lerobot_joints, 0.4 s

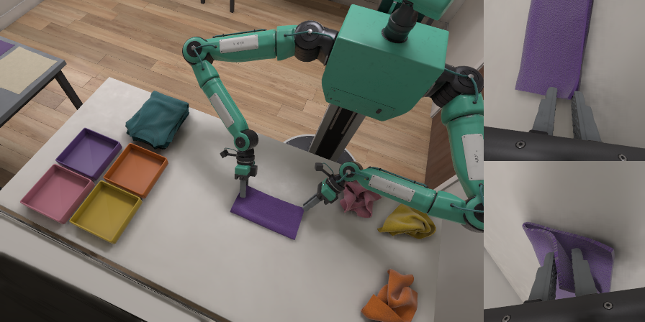R joints 63 68 -95 122 -152 41 -15, 546 -272 28, 61 27 -74, -77 -1 -64, 18. L joints 75 26 -111 121 15 -61 21, 499 -34 36, 58 -42 -69, -77 -1 -64, 18. Torso joints 611. Base. Camera 977 -132 1049, -47 -17 -86, -41 91 4
{"right_j1.pos": 63.3, "right_j2.pos": 67.9, "right_j3.pos": -94.9, "right_j4.pos": 122.0, "right_j5.pos": -152.0, "right_j6.pos": 40.6, "right_j7.pos": -15.3, "right_grip.pos": 16, "left_j1.pos": 75.0, "left_j2.pos": 25.7, "left_j3.pos": -110.6, "left_j4.pos": 120.5, "left_j5.pos": 15.5, "left_j6.pos": -61.4, "left_j7.pos": 21.2, "left_grip.pos": 17, "t1.pos": 611.0, "forward.pos": 0.0, "left.pos": 0.0, "turn_left.pos": 0.0}

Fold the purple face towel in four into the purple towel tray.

{"right_j1.pos": 62.9, "right_j2.pos": 70.6, "right_j3.pos": -94.6, "right_j4.pos": 125.2, "right_j5.pos": -152.4, "right_j6.pos": 41.2, "right_j7.pos": -15.2, "right_grip.pos": 17, "left_j1.pos": 75.4, "left_j2.pos": 26.8, "left_j3.pos": -110.4, "left_j4.pos": 124.2, "left_j5.pos": 15.5, "left_j6.pos": -63.9, "left_j7.pos": 21.5, "left_grip.pos": 17, "t1.pos": 611.2, "forward.pos": 0.1, "left.pos": 0.2, "turn_left.pos": 0.0}
